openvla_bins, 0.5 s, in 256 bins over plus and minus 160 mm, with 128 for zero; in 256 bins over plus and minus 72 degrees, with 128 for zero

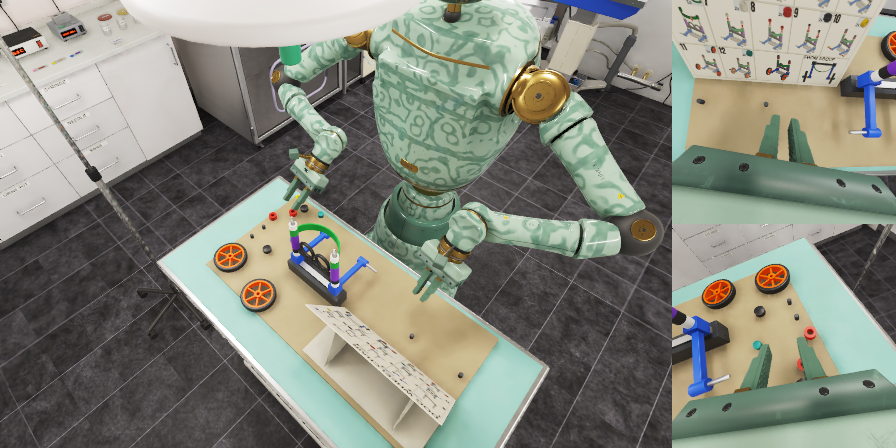R -131 -67 1159, -56 78 28, -60 -62 51, 37. L 202 163 922, -40 78 47, -60 -62 51, 14. Base. Camera 958, -2 -62 -78

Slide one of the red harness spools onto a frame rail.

124 136 163 129 128 128 85 128 128 128 128 128 128 31 128 128 128
